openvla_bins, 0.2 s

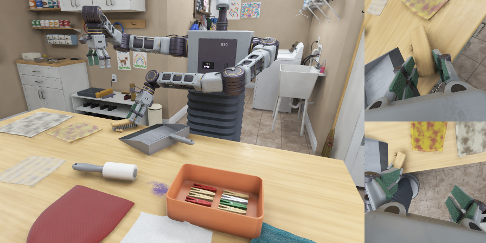R -404 -267 1111, -1 92 39, -69 -29 67, 112. L -247 -14 1139, -46 88 -12, -50 -15 85, 45. Camera 464, 1 -92 -38

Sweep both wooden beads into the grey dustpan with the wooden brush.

128 128 128 128 128 128 255 131 131 119 128 108 120 82
